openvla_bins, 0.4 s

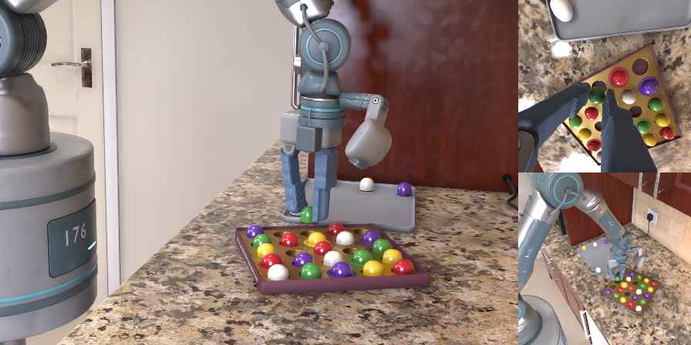R 87 59 1103, -3 97 23, 82 16 -54, 24. Camera 361, 2 -97 -23

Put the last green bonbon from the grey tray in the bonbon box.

129 135 131 128 128 128 68
